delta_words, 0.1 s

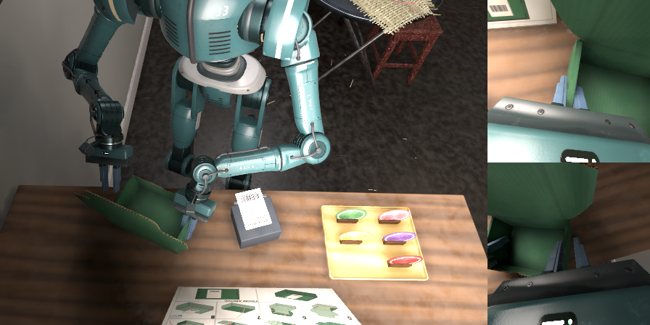R -332 830 402, -7 76 -64, -99 0 11, 20. L -124 912 299, -26 78 -58, -91 0 41, 9. Base. Camera 939, 4 86 51, 100 -5 0

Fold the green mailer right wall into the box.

R left 16 up 10 away 2 ccw 9 tipright 1 L right 3 down 6 near 1 tipnear 1 close 4 B500500500
